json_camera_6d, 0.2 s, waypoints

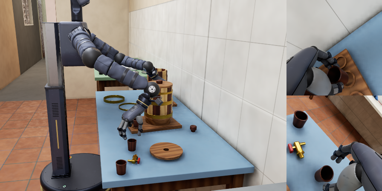R -51 176 1149, -2 96 27, -89 11 -44, 56, tips 15 11 124, 24 82 126, 7 82 125, -10 40 66, -21 39 59. L 133 -8 1789, -2 96 28, -97 4 -22, 30, tips 15 -23 124, 24 -68 125, 6 -69 125, -10 -43 56, -22 -42 51. Base. Camera 559, 2 -96 -27
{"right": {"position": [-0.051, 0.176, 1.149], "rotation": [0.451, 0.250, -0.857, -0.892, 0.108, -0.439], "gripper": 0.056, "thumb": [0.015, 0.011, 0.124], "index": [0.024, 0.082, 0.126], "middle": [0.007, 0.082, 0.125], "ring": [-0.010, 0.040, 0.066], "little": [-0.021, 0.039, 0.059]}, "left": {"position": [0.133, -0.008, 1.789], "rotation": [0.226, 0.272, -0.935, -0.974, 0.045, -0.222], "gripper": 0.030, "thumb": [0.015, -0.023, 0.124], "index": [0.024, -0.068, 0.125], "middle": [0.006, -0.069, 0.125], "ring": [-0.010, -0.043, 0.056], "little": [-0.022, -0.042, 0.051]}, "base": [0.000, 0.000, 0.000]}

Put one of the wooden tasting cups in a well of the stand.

{"right": {"position": [-0.051, 0.186, 1.154], "rotation": [0.452, 0.250, -0.856, -0.892, 0.108, -0.439], "gripper": 0.056, "thumb": [0.015, 0.012, 0.124], "index": [0.024, 0.081, 0.125], "middle": [0.007, 0.082, 0.125], "ring": [-0.010, 0.040, 0.066], "little": [-0.021, 0.040, 0.059]}, "left": {"position": [0.133, 0.000, 1.789], "rotation": [0.226, 0.265, -0.937, -0.974, 0.042, -0.223], "gripper": 0.016, "thumb": [0.016, -0.044, 0.118], "index": [0.022, -0.058, 0.123], "middle": [0.006, -0.058, 0.122], "ring": [-0.010, -0.043, 0.056], "little": [-0.021, -0.041, 0.051]}, "base": [0.000, 0.000, 0.000]}
